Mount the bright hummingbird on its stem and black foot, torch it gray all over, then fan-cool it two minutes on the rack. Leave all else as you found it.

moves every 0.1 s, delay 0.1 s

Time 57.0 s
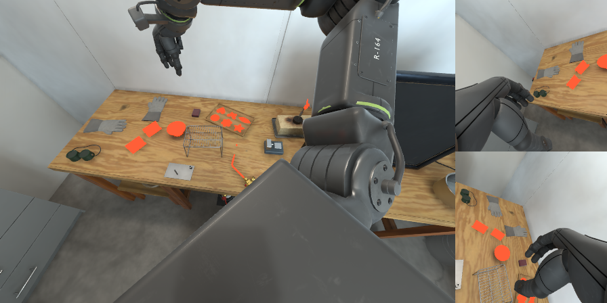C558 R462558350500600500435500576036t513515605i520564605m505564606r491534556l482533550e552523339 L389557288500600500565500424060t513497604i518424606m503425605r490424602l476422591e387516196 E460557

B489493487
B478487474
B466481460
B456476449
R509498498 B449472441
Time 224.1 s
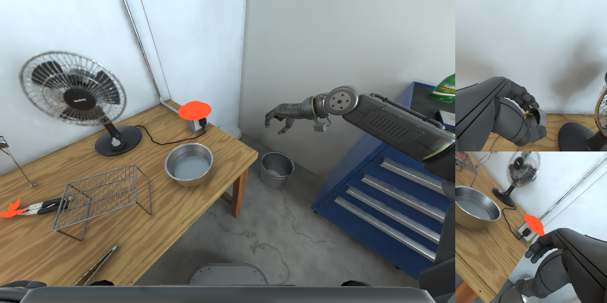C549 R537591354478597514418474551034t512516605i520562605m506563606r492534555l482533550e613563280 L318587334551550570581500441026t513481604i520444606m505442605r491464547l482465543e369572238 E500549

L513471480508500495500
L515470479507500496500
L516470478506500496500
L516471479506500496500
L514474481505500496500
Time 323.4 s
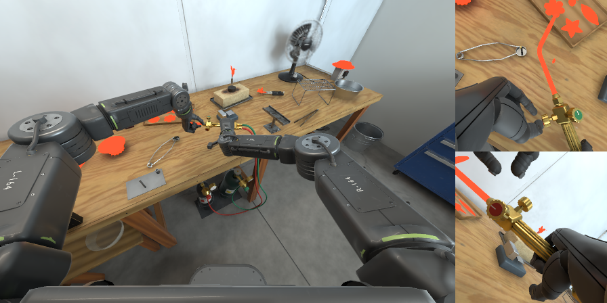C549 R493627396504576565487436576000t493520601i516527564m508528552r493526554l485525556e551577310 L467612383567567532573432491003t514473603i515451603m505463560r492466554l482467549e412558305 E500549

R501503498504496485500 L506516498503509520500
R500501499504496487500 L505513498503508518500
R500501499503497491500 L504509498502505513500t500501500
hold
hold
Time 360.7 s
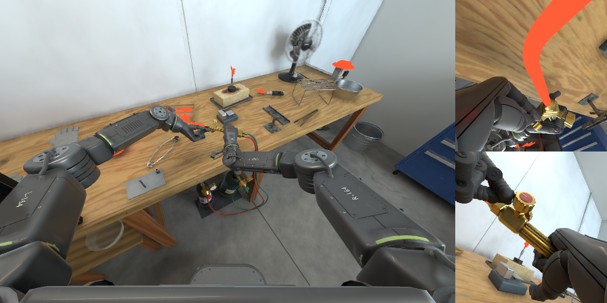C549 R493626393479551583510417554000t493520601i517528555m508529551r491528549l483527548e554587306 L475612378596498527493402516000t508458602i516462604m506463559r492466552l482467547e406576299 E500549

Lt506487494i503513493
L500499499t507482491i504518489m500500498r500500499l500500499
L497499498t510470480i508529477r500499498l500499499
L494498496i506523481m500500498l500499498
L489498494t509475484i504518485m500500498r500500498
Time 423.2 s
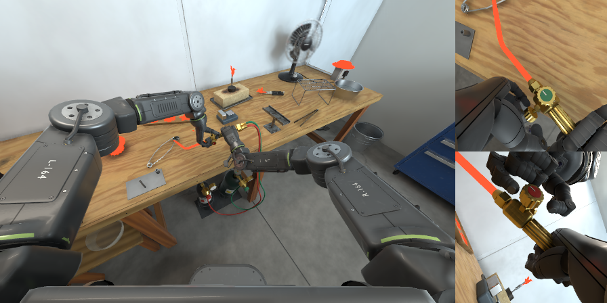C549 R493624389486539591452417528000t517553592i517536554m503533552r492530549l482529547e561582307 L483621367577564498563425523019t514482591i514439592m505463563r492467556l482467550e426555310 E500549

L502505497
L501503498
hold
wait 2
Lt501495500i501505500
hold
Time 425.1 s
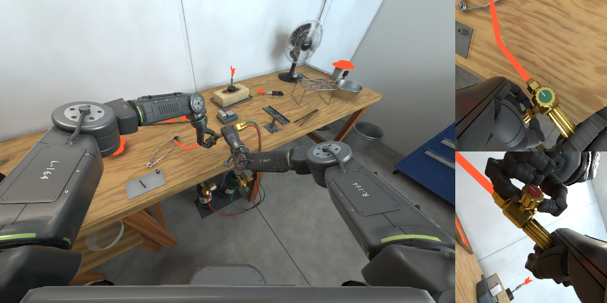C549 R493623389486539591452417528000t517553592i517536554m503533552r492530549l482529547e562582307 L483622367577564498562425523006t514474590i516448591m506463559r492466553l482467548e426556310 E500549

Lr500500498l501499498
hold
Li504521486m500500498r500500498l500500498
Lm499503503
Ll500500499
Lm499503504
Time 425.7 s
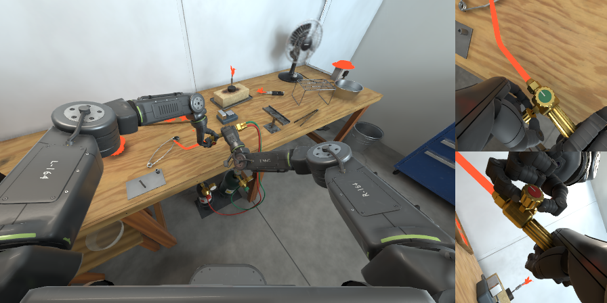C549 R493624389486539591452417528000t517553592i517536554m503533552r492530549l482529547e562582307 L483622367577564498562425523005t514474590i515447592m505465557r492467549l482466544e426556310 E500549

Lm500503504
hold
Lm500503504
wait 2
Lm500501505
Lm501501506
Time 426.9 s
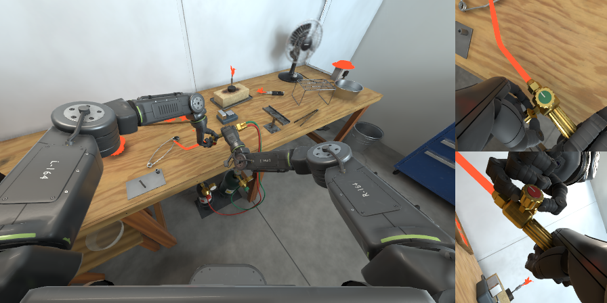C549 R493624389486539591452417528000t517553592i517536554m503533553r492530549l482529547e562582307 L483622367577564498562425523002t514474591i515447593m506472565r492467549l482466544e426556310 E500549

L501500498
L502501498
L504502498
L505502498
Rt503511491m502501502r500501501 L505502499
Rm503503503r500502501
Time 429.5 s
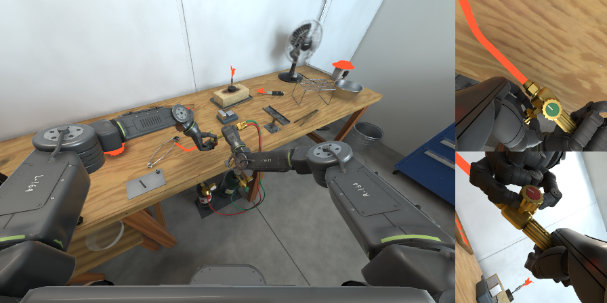C549 R494624389485539591451417527000t518554592i517536554m504534555r492531550l482530547e562581307 L485623367595530506528406520002t514474591i515447592m505473566r492467549l482466544e413566305 E500549

hold
L503499499501499494500
L503499499502498489500
L503499499503498485500
L503498499503497483500
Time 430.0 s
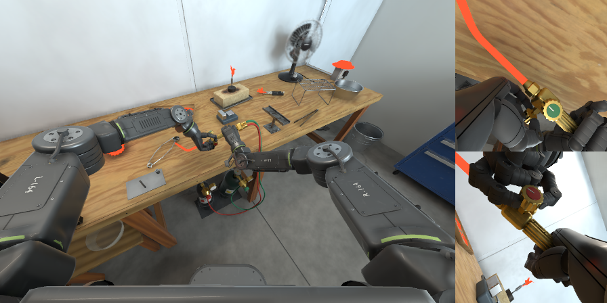C549 R494624390485539591451417527000t518554592i517536554m504534554r492531550l482530547e562581307 L485623367596526507524405520002t514474591i515447592m505473566r492467549l482466544e412567304 E500549

L503499499503497482500
L503499499503497482500
L503499499503497482500
L503498499503497482500
L503498499503497482500
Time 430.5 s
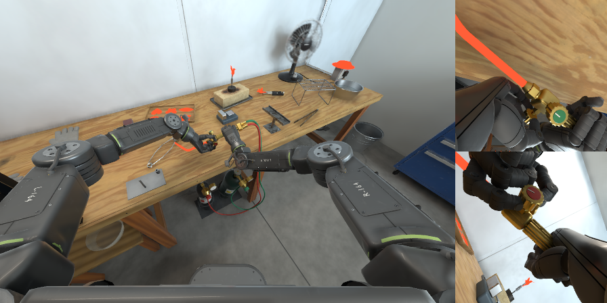C549 R494624390485539591451417527000t518554592i517536554m504534554r492531550l482530547e562581307 L485622367599505511503401517002t514474591i515447592m505473565r492467549l482466544e408575301 E500549

L503498499503497482500
L503498499503497482500
L503498499503497482500e505529490
L503498499503497482500
L504498499503497483500e510532489
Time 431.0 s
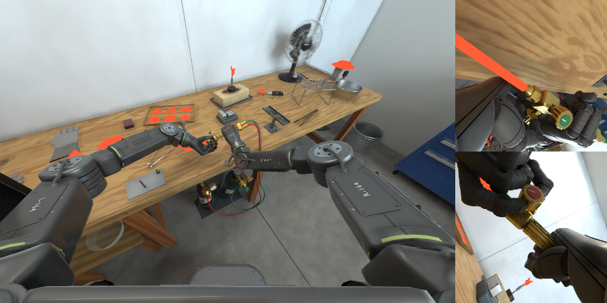C549 R494623390485539591451417528000t518554591i517536554m504534554r492531550l482530547e562581307 L485621367597480514478403513002t514474592i515447592m505473565r492467549l482466544e407586296 E500549

L503498499502497487500e509525492
hold
hold
hold
hold
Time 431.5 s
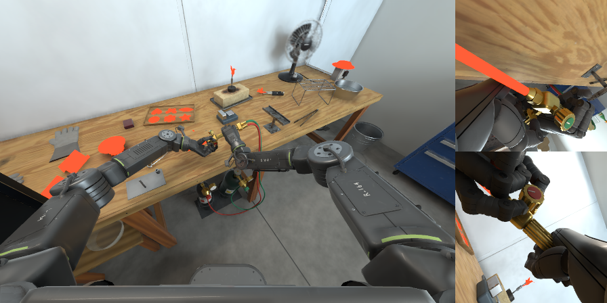C549 R494623390485539591451417528000t518554591i517536554m504534554r492531550l482530547e562581307 L485621367593468516466406510002t514475592i515447592m505473565r492467549l482466544e409592293 E500549

hold
L504497499501499495500
L504497499501499491500
L504497499502498488500e512519496
L504497500502498487500e515521495
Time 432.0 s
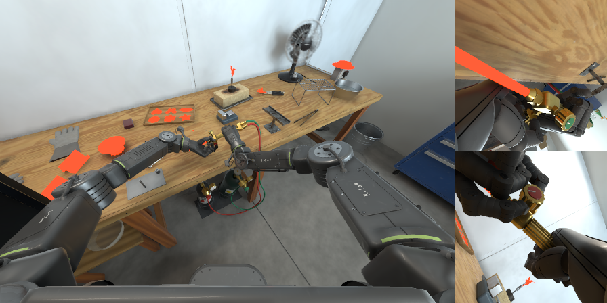C549 R494623390485539591451417528000t518554591i517536554m504534554r492531550l482530547e562581307 L485621367591463517461408509002t514475592i515447592m505473565r492467549l482466544e410594293 E500549

hold
hold
L503497499501499496500
hold
hold
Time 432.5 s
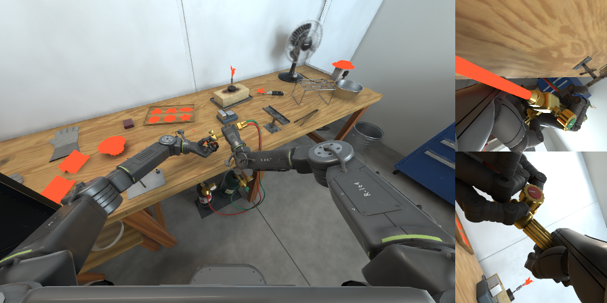C549 R494623390485539591451417528000t518554591i517536554m504534554r492531550l482530547e562581308 L484620367588456517454412507002t513475592i515448592m505473565r492467549l482466544e411598291 E500549

hold
Lt502484491i503517490m500499502
Lt501494497i501506497m500499501
Lt500501500i500499500m500500501
hold
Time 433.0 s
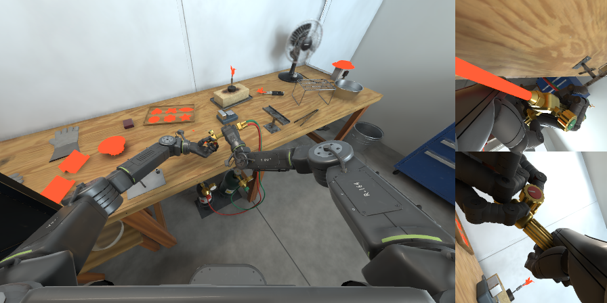C549 R494623390485539591452417528000t518554591i517536554m504534554r492531550l482530547e562581307 L485620367587455517453412507003t513476592i515448591m505473563r492467549l482466544e412598291 E500549

Lt500501500i499497501
Lt500501499i500497500
Lt500504500i499494500m500497502r500500502l500500501
Lt500509499i499491500m500495501l500500503
Lt500509499m500491502r500499504l500501502
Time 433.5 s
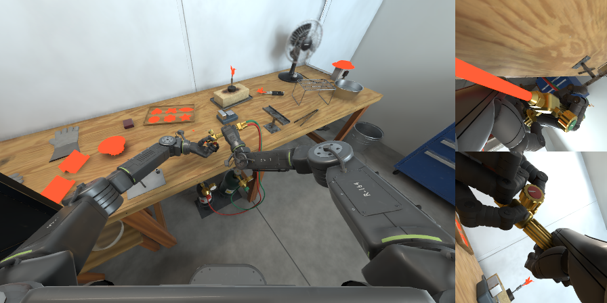C549 R494623389485539591452417528000t518554591i517536554m504534554r492531550l482530547e562581307 L485620367587454517453412507010t513480592i515442592m505473562r492467550l482466544e412599291 E500549

Lt500504498i499496499m500493502r500500503l501502503
Lt500499499m500494501r500499503
Lm500493502r500500502l500501502
Lr500500502
Lm500495503l500500501e505504500
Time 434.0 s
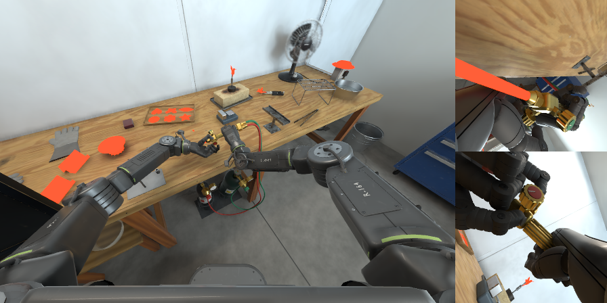C549 R494623389485539591452417528000t518554591i517536554m504534554r492531550l482530547e562581307 L485620367587454517453412507024t513485591i513436591m505461560r492466555l482468549e412599291 E500549

L502498498m500497502
L501499498m500498502l500499501
Lm500500502
L500499498
Lm500501502
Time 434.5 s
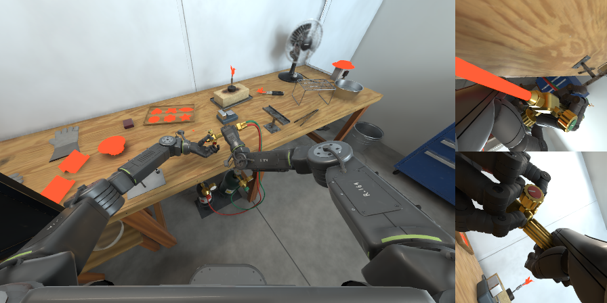C549 R494623389486539591452417528000t518554591i517536554m504534554r492531550l482530547e562581307 L485620367587454517452412507025t513485591i513436591m505458562r492466555l482467550e412600290 E500549

L500499499m500502502
L500499499m500502502
L499499499m500503502
Lm499503502
L499499498
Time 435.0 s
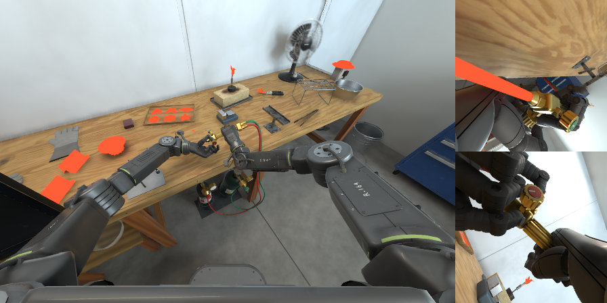C549 R493623389486539591452417529000t518554591i517536554m504534554r492531550l482530547e562581307 L484620367587454517452412507023t513485591i513436591m505461564r492466555l482467550e412600290 E500549

L499499498m500502500
L498499498m500502499
L498500498
L496500498500500502500m500502498
L495501498499501503500m500502498
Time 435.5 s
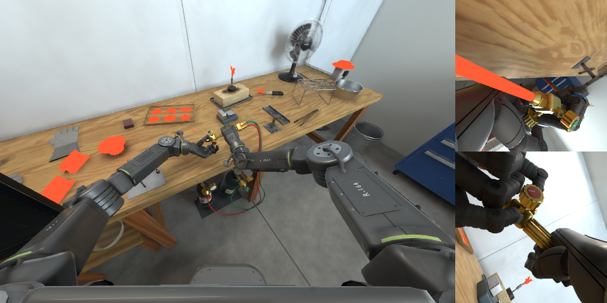C549 R493623389486539591452417529000t518554591i517536554m504534554r492531550l482530547e562581307 L483621367587454517452412507022t513485591i513436591m505464564r492466555l482467550e412600290 E500549

L494501498499501504500m500501498
L494501497499501505500m500499499
L493501497499501506500
L492501496499501506500
L491501496499501506500
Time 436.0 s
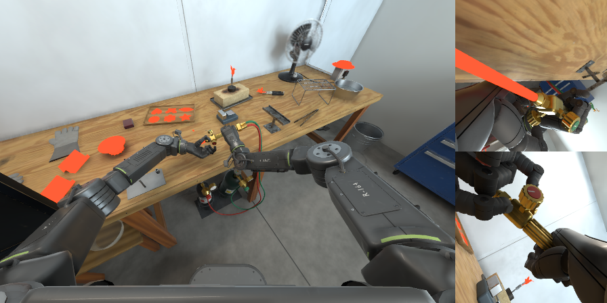C549 R493623389486539591452417528000t518554591i517536554m504534554r492531550l482530547e562581307 L481622367590459517458410509022t513485591i513436591m505464562r492466555l482467550e410598290 E500549

R501498499 L491501496500501506500
L493500495500501506500
L493500494500501506500
L494499493500501507500
L494498493501502507500
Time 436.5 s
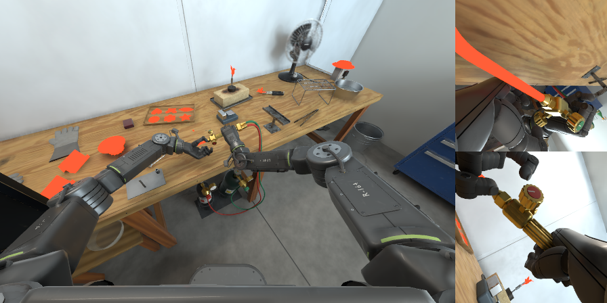C549 R494623389486539591452417528000t518554591i517536554m504534554r492531550l482530547e562582307 L478623365593467516465407509022t513485591i513436591m505464562r492466555l482467550e407596289 E500549

L495497492501502507500
L495497491502502507500
L496496490502502507500
L496496490502502507500
L496496489501502507500
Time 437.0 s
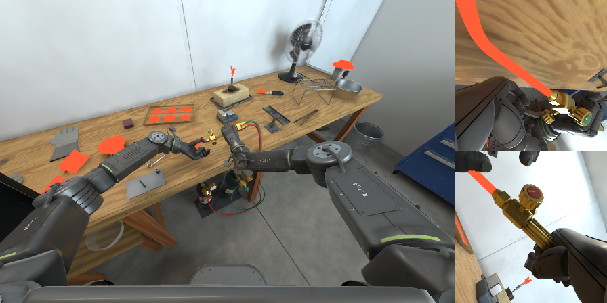C549 R494623389486539591452417528000t518554591i517536554m504534554r492531550l482530547e562582307 L476622362596476513475404509022t513485591i513436591m505464562r492466555l482467550e402593288 E500549

L496496490502502507500
L496496490502502507500
L496496490502502507500
L497496489501502507500
L497496490501502507500
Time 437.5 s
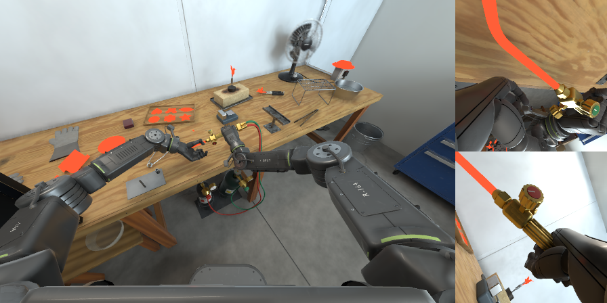C549 R494623389486539591452417528000t518554591i517536554m504534554r492531550l482530547e562582307 L474621359598484511483402507022t513485591i513436591m505464562r492466555l482467550e398590287 E500549

L496496490502502507500
L496496491502502507500
L495497492502502507500
L495497493502502507500
L494498495501502507500
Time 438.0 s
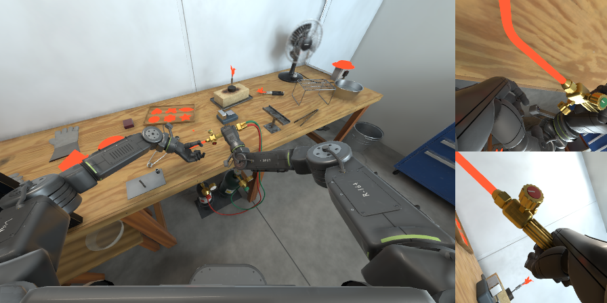C549 R494623389486539591452417528000t518554591i517536554m504534554r492531550l482530547e562582307 L473621356599493508492400505022t513485591i513436591m505464562r492466555l482467550e395587286 E500549

L493498496501502507500
hold
L498499498501501503500
L500499498
hold
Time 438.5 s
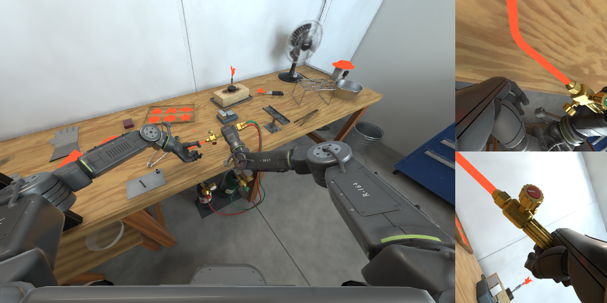C549 R494623389486539591452417528000t518554591i517536554m504534554r492531550l482530547e562582307 L471621355600500506499400504022t513485591i513436591m505464562r492466555l482467550e393584286 E500549

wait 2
L498498499500501502500
L495498499501501504500
L493499499501502506500
L492500499502502507500
L491500500502502507500
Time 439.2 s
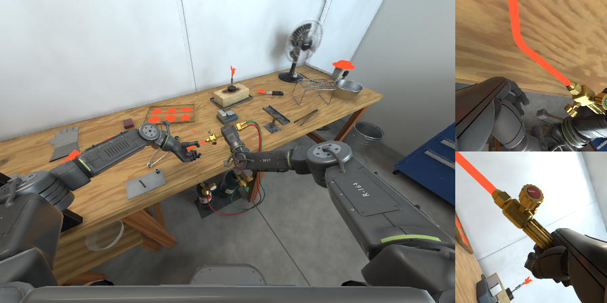C549 R494623389486539591452417528000t518554591i517536554m504534554r492531550l482530547e562582307 L469621355600505505504400503022t513485591i513436591m505464562r492466555l482467550e392583286 E500549

L491500501502502507500
L490500502502502507500
L490500502502502507500
L490501502502502507500
R501498499500499500500 L490500502502501507500
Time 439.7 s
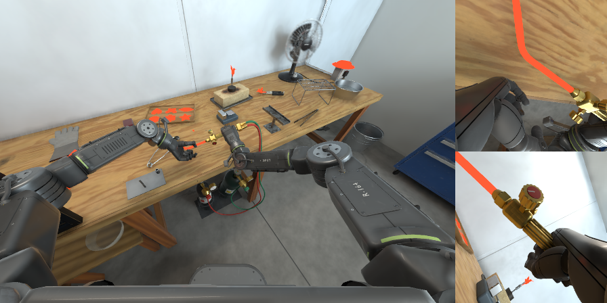C549 R494623389486539591452417528000t518554591i517536554m504534554r492531550l482530547e562582307 L465621356599513502513401501022t513485591i513436591m505464562r492466555l482467550e392581286 E500549

L491500502501501507500
L491501502501501507500
L491501502501502507500
L491500502502502507500
L490500502502502507500
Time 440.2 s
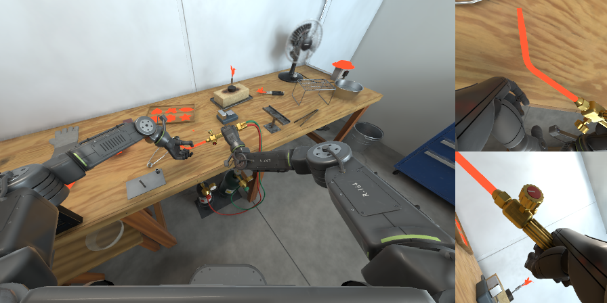C549 R494623389486538591452417527000t518554591i517536554m504534554r492531550l482530547e562582307 L461622357597522501522403499022t513485591i513436591m505464562r492466555l482467550e392578287 E500549

L490500502502502507500
R501498498 L490500502502502507500
L491500502502502507500
L491500502502502508500
L491501502501502508500
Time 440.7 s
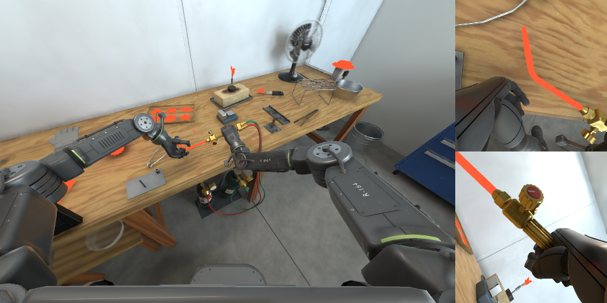C549 R494623389486538591452417527000t518554591i517536554m504534554r492531550l482530547e562582307 L457623358595530499530405496022t513485591i513436591m505464562r492466555l482467550e392577288 E500549

L491501502501502507500
L491500502501502507500
L491500502502502507500
L491500502502501507500
L490501501502501507500
